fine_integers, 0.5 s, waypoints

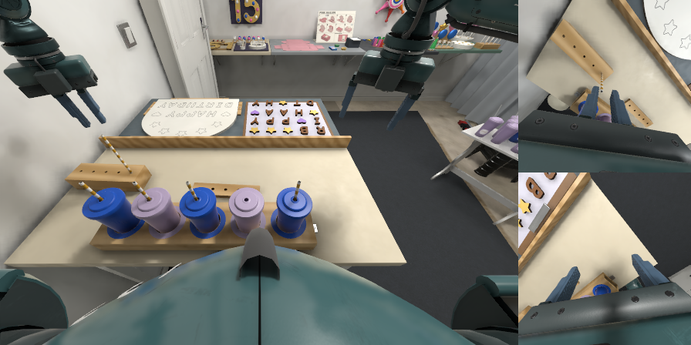R 470 -248 1084, 1 1 -100, -50 -87 -1, 94. L 476 397 1075, 1 -1 -100, 51 -86 1, 22. Base. Head 0 48. Camera 108 0 1296, 67 0 -74, 0 -100 0
47042,-24848,108392,-30259,8115,-102,9426,47634,39715,107491,30197,8232,102,2164,0,0,0,21,8393

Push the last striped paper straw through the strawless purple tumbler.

47045,-24817,108412,-30261,8115,-105,9426,46483,39436,102572,30182,8228,172,1499,12,-5,1,42,8380
